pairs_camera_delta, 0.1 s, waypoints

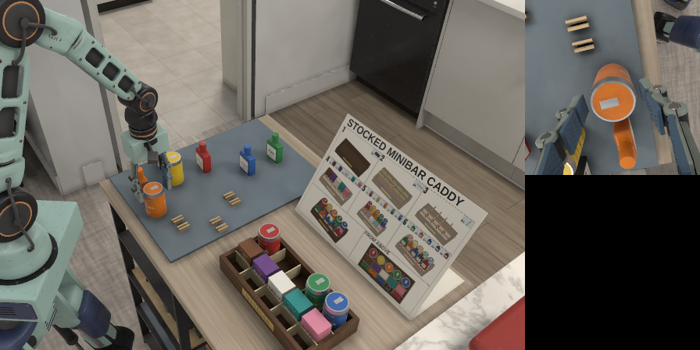R -281 33 1342, -2 74 67, -79 40 -46, 66. Base. Camera 1909, 2 -74 -67

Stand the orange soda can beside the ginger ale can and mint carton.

position x=+0 y=-1 z=-1 grip=-24 | base forward=-1 left=+0 turn_left=+0.0
